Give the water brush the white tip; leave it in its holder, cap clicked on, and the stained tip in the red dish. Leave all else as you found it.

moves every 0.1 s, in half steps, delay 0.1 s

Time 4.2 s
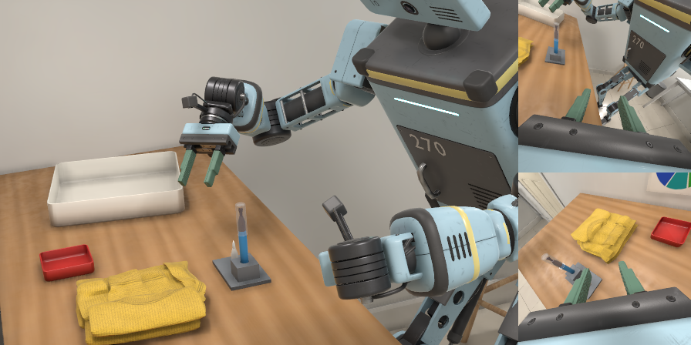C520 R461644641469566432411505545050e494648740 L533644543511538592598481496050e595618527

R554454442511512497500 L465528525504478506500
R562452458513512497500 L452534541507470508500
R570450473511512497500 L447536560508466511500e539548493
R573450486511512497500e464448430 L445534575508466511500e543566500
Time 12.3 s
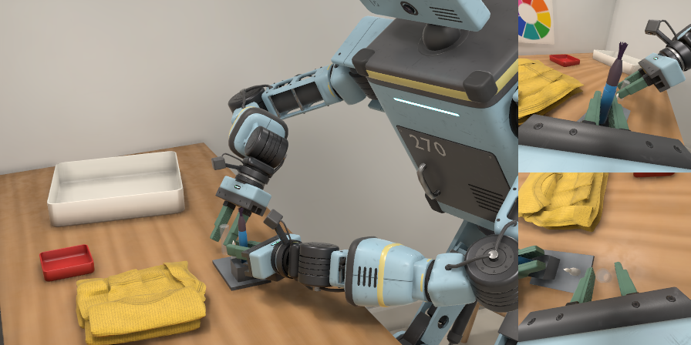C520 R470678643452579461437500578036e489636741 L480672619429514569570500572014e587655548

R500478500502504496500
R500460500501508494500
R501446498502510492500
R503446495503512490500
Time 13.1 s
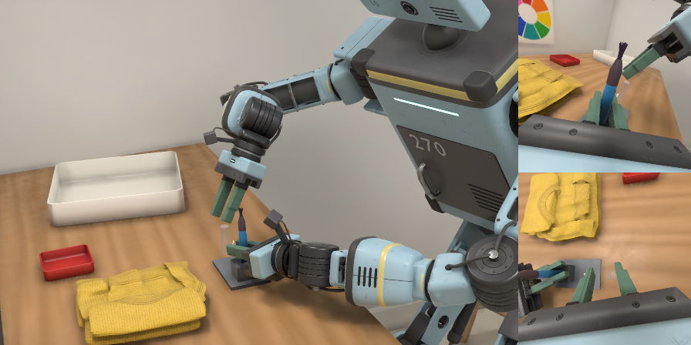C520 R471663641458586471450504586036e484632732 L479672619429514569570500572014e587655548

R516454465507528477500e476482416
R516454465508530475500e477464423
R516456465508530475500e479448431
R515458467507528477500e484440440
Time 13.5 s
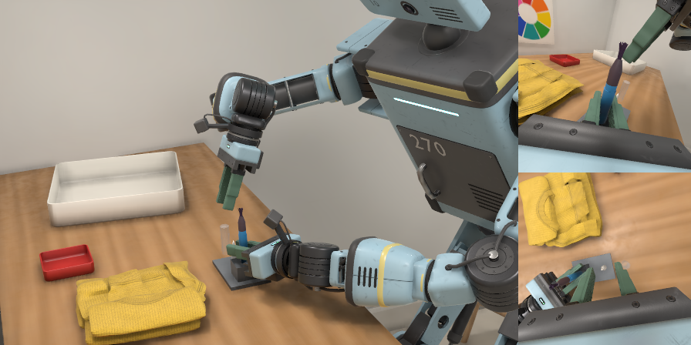C520 R474653633469594484471507595036e479628716 L479672619429514569570500572014e587655548

R516464470507528477500e488440449
R514472473507526479494e493446456
R511480479505522482500e497454471
R512486477504518484500e499462470
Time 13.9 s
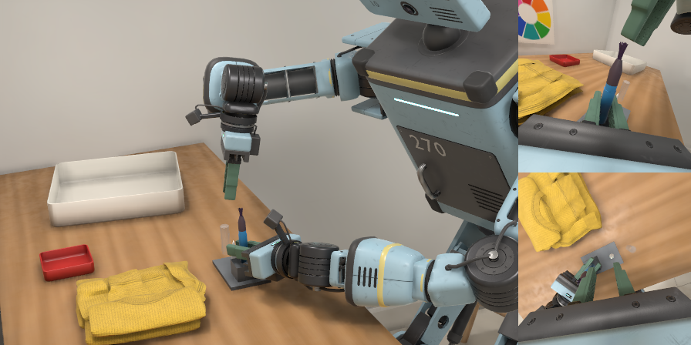C520 R478646626484599494493505600030e476613703 L479672619429514569570500572014e587655548

R514484464503516486500e501464462
R517490455505516487500e504466453
R519504454506518485500e506474454
R517512464505516487500e506486462
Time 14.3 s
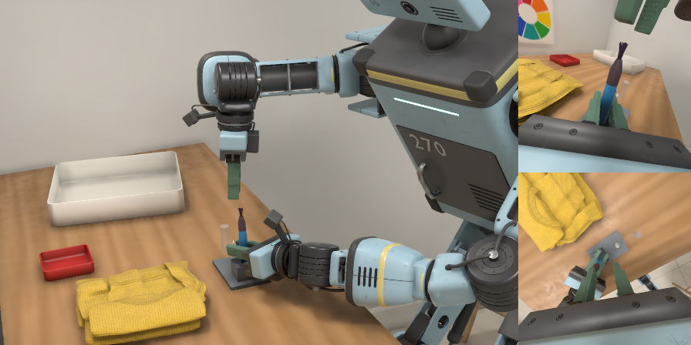C520 R482644618495600499506502600030e477606693 L479672619429514569570500572014e587655548

R509510478503512490500e505496473
R505504487
R502502492499502497500
hold
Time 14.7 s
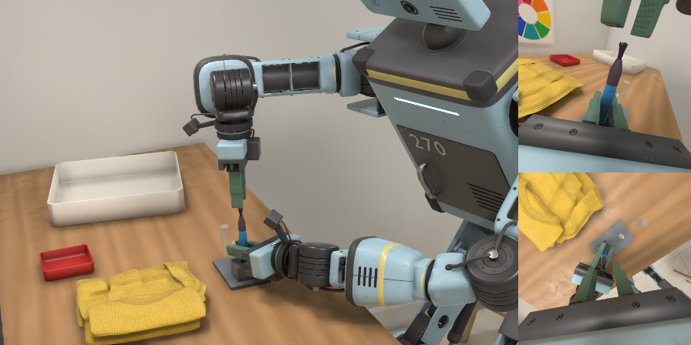C520 R483645614500600500512500599030e477606689 L479672619429514569570500572014e587655548

R501500498
hold
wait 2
R500514500500502500496
R502530501
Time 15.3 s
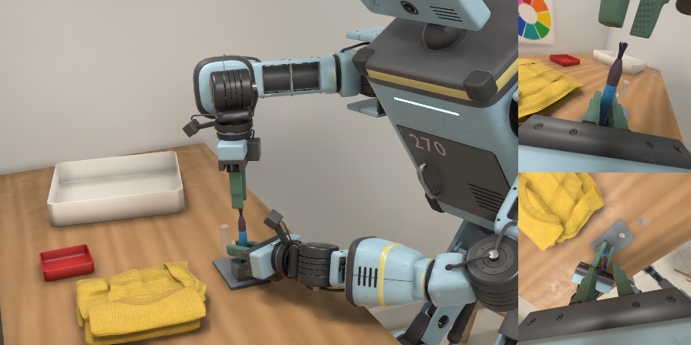C520 R483646614500600500512500599030e477606689 L480672619429514569570500572014e587655548

R502544501
R503550499
R503542499
R502528501
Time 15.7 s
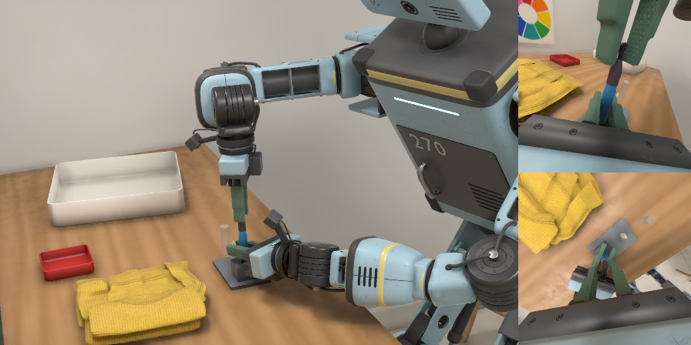C520 R484655614500600500513500599026e477611690 L480672619429514569570500572014e587655548

R500516500
hold
R500502500
R500500500500498500474
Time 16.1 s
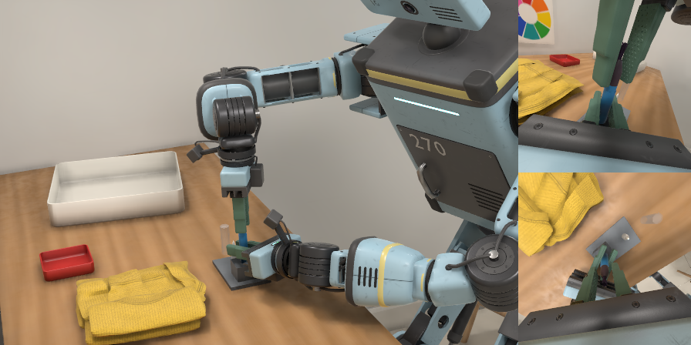C520 R484658614500600500513500599026e477612690 L480672619429514569570500572014e587655548

hold
R500500500500500500500
hold
R500500500500494500500
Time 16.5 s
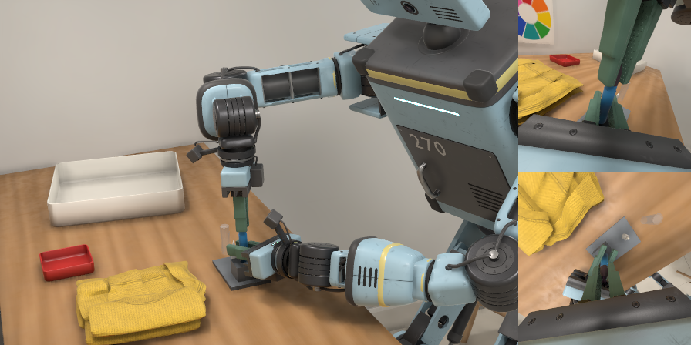C520 R484658614500600500512500599013e477612690 L480672619429514569570500572014e587655548

R500500500500456500500
R500500500500416500500
R500500500500396500500
R500500500500394500500
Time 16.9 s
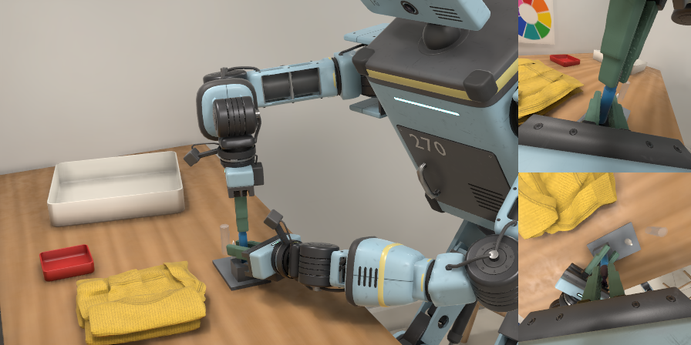C520 R484658614500600500481500598013e477612690 L480672619429514569570500572014e587655548

R500500500500392500500
R500500500500392500500
R501500498500392500500e499492502
R501500498500392500500
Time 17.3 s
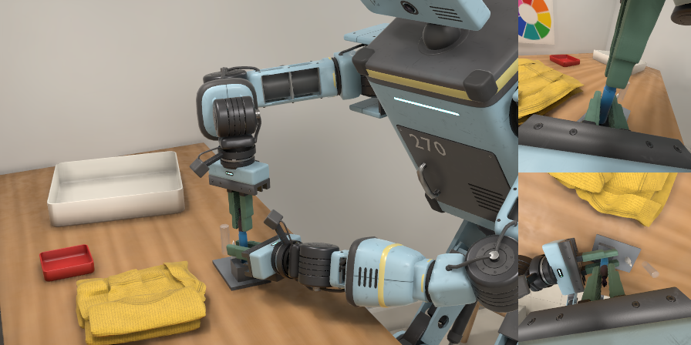C520 R483658614500600500412500547013e477611690 L480672619429513569570500572014e587655548

R501500498498392499500
R501500498499392497500
R501500498500392500500
R501500498500394500500
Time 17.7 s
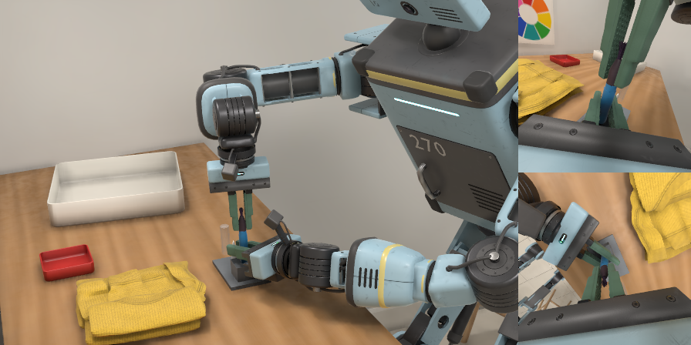C520 R483658614500600500405500469013e477611690 L480672619429513569570500572014e587656548

R501500498498394499500
R503500499499392497500
R503500499500392500500e500494500
R503500499500392500500
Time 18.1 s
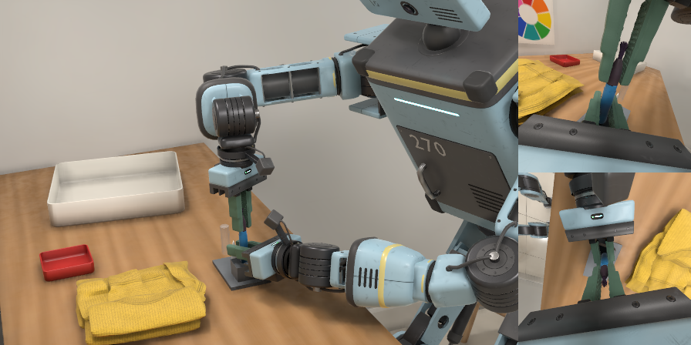C520 R483658614500600500455500411013e477611690 L480672619429513569570500572014e587655548

R503500499501392498500
R502500501501392498500
R502500501499394497500
R502500501499394497500
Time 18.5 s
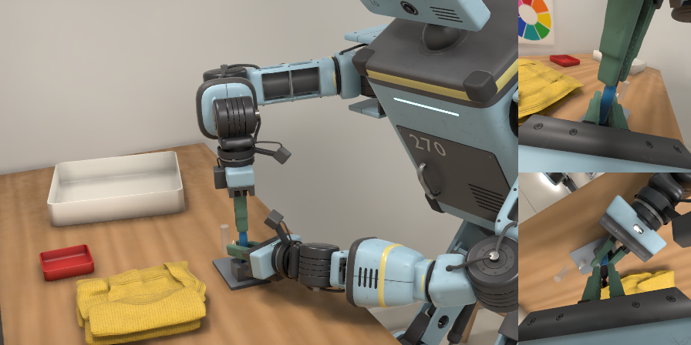C520 R483658614499600500523500403013e477611690 L480672619429513569570501572014e587655548

R502500501500394500500
R503500499500392500500
R503500499500392500500e500492500
R502500501501400498511
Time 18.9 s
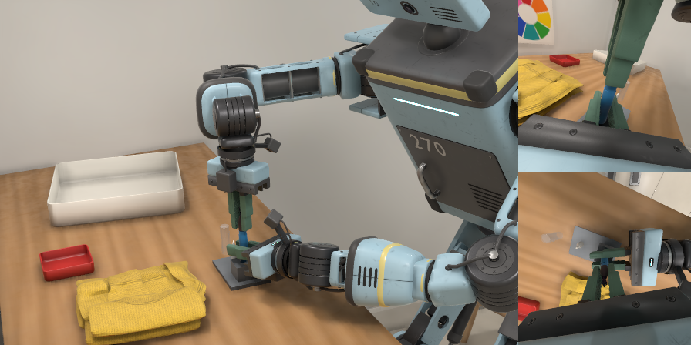C520 R483658614500600500585500448013e477611690 L480672619429514569570501572014e587655548

R502500501501436498500
R502500501500476500500
R500500500
R498500499500508500500
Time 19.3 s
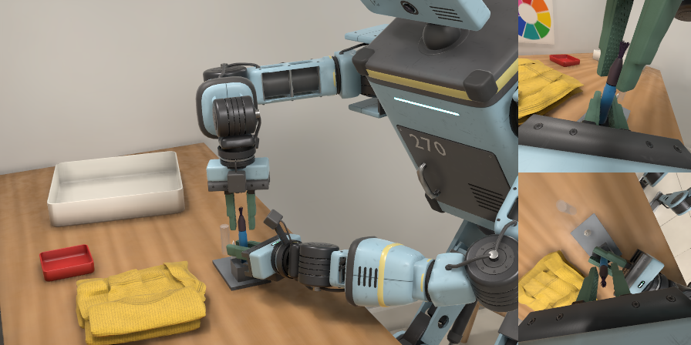C520 R484658614500600500600500494024e477610690 L480672619429514569570500572014e587655548

R498500499500546500500
R500500500500588500500
R500500500500608500500
R500500500500612500500
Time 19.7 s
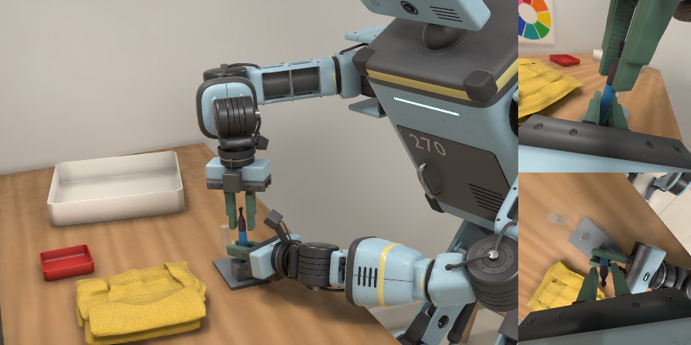C520 R484658614500600500588500453024e477611690 L480672619429514569570500572014e587655548

R500500500500612500500
R500500500500612500500e499496502
R500500500500612500500
R500500500500612500500
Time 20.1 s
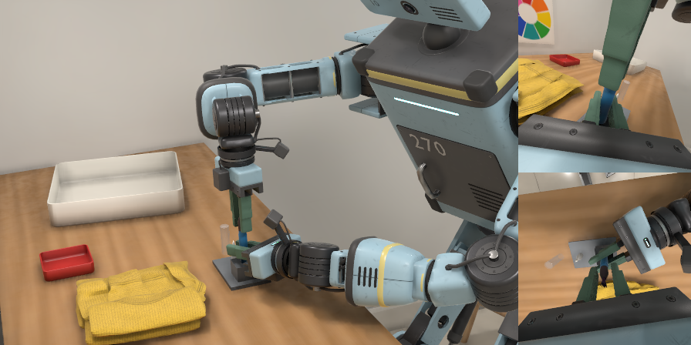C520 R484658614500600500524500403024e477610690 L480672619429514569570500572014e587655548

R500500500500612500500
R500500500500612500500
R500500500500612500500
R500500500500612500500
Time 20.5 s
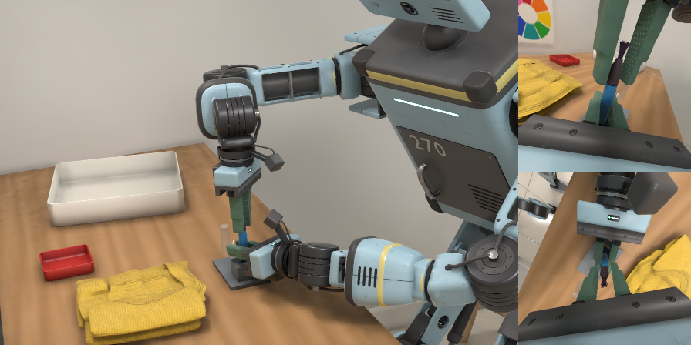C520 R483658614500600500454500411024e477611690 L480672619429514569570500572014e587655548

R500500500500612500500e500496500
R500500500500612500500
R500500500500612500500
R500500500502612501500
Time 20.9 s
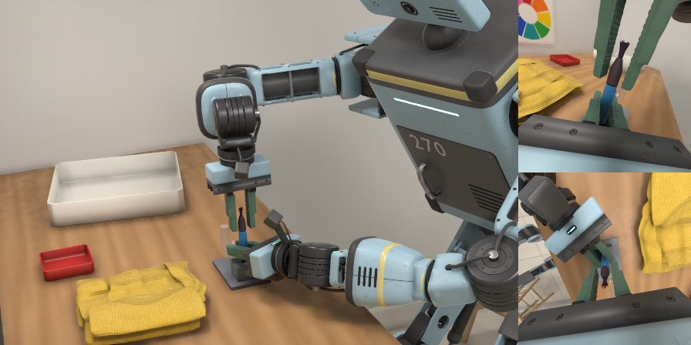C520 R483658614500600500401500485024e477611690 L480672619429514569570500572014e587655548

R500500500502612501500
R500500500500612500500
R500500500500612500500
R500500500500612500500e500498500
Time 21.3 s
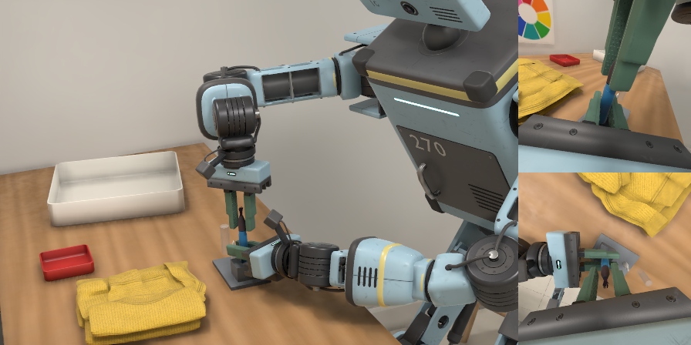C520 R483658614500600500416500554024e477612690 L480672619429514569570500572014e587655548

R500500500500612500500
R500500500500612500500
R502500501500612500500
R500500500502612501500
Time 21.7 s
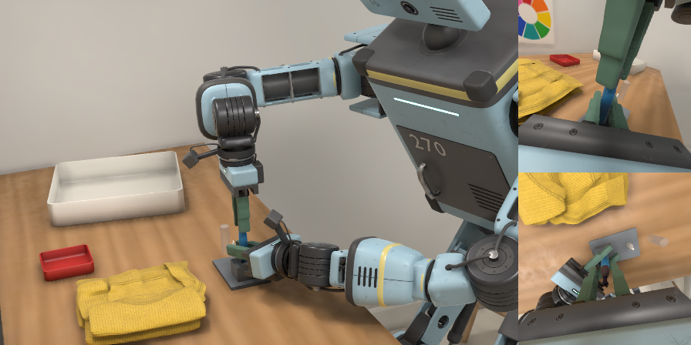C520 R484658614500600500494500600024e477612690 L480672619429514569570500572014e587655548

R499500502502610501500e500496500
R500500500500612500500
R500500500500612500500
R500502500500604500500
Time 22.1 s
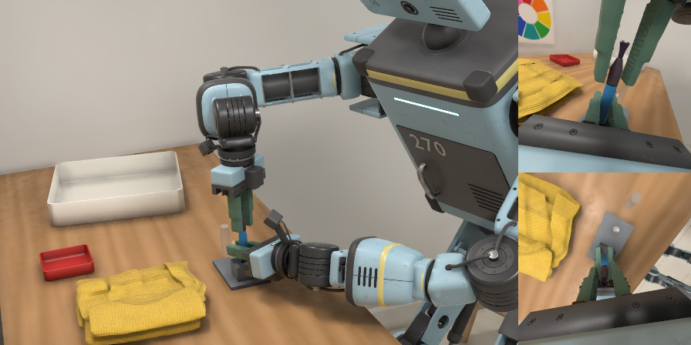C520 R484658614500600500561500579024e477612690 L480672619429514569570500572014e587655548

R500500500500566500500
R500500500500524500500
hold
R500500500500500500476
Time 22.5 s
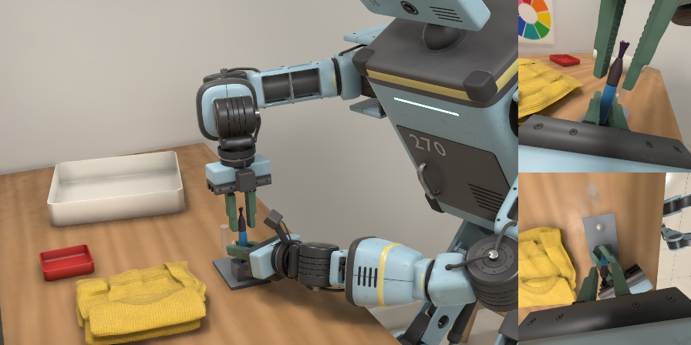C520 R484658614500600500592500539024e477613690 L480672619429514569570500572014e587655548

hold
hold
hold
hold
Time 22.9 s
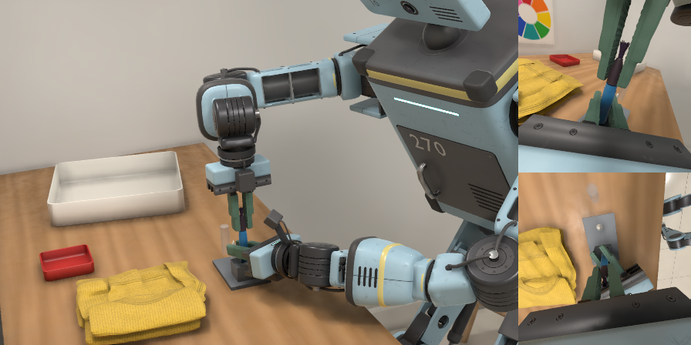C520 R483658614500600500592500539013e477613690 L480672619429514569570500572014e587655548

hold
R500500500500454500500
R500500500500406500500
R500500500500388500500
R500500500500390500500
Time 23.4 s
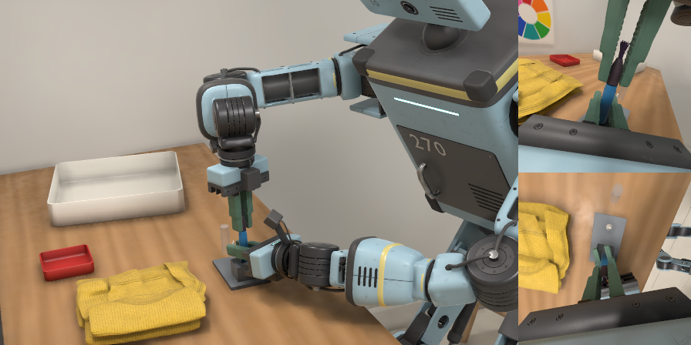C520 R483658614500600500559500581013e477613690 L480672619429514569570500572014e587655548

R500500500500388500500e499490502
R500500500500388500500
R500500500500386500500
R500500500500388500500
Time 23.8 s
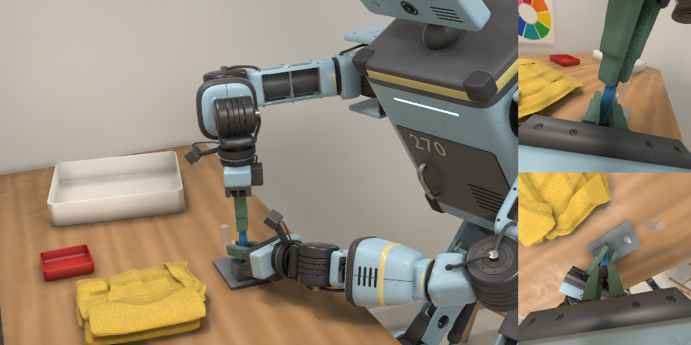C520 R483658614500600500480500598013e477611690 L480672619429514569570500572014e587655548

R501500498500388500500
R501500498498388499500
R500500500498388499500
R500500500500388500500
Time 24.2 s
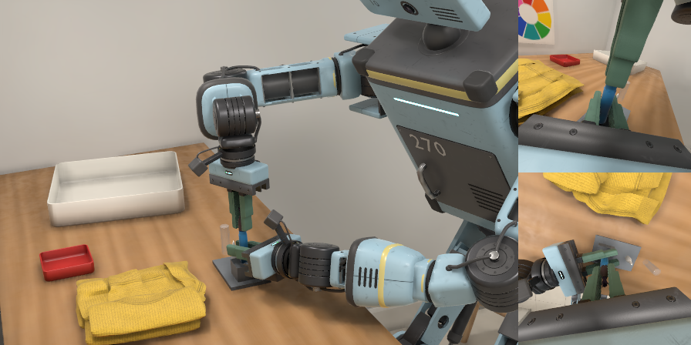C520 R483658614500600500414500551013e477612690 L480672619429514569570500572014e587655548

R500500500500386500500
R501500498501386498500
R500500500501388498500e500494500
R500500500498388499500
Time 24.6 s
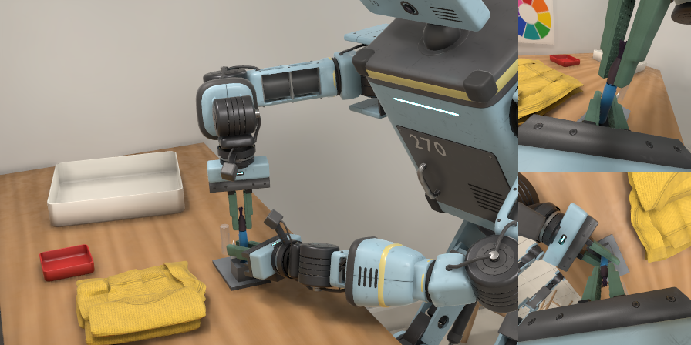C520 R483658614500600501402500480013e477612690 L480672619429514569570500572014e587655548

R502500501498388499500
R503500499500388500500
R501500498501388498500
R501500498501388498500
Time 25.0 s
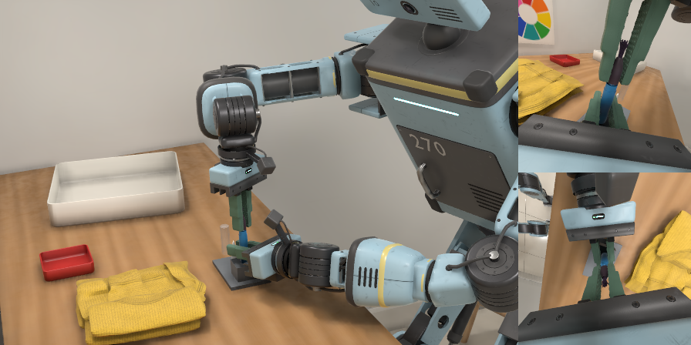C520 R483658614499600500448500414013e477611690 L480672619429513569570500572014e587655548

R502500501500388500500
R502500501500388500500e499492502
R502500501501388498500
R502500501501388498500
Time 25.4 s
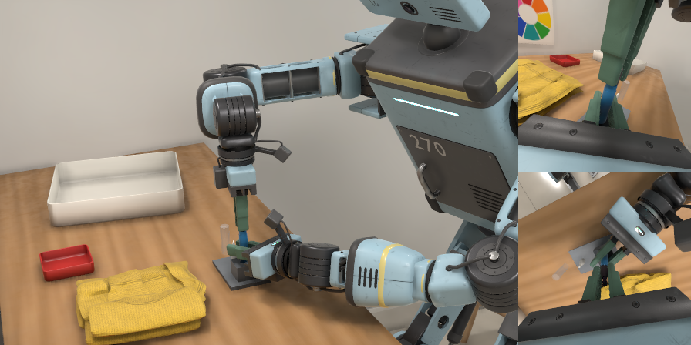C520 R483658614500600500538500407013e477610690 L480672619429514569570501572014e587655548

R502500501501386498500
R502500501500388500500
R502500501500388500500
R502500501501396498511
